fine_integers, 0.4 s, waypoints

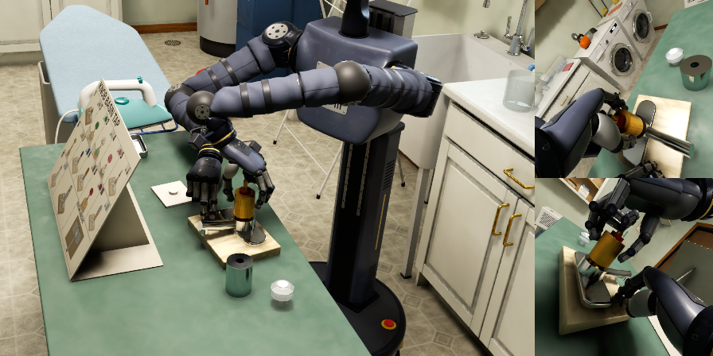R 605 47 36, 41 32 -85, 67 53 52, 0, tips 16 48 122, 25 53 126, 6 51 126, -10 42 58, -22 42 53. L 573 130 104, 0 0 -100, 49 -87 0, 49, tips 15 -14 124, 23 -78 125, 6 -78 125, -10 -40 66, -22 -39 60. Camera 1540 1027 919, -66 -57 -50, -68 73 6
60460,4739,3560,12255,25317,7078,0,1569,4767,12171,2470,5253,12566,616,5081,12558,-1038,4225,5784,-2170,4160,5259,57275,13044,10378,-30375,-7905,11,4882,1479,-1437,12446,2333,-7801,12526,617,-7836,12520,-994,-4008,6599,-2154,-3867,6003

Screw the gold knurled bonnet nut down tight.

60581,4714,2081,12418,25467,6829,0,1608,4868,12174,2294,4715,12365,595,4475,12302,-1057,4239,5766,-2156,4138,5300,57487,13085,10287,-31254,-2880,-29,3661,1544,-2714,12303,2333,-7148,12480,614,-7162,12420,-1000,-4009,6577,-2093,-3914,5906
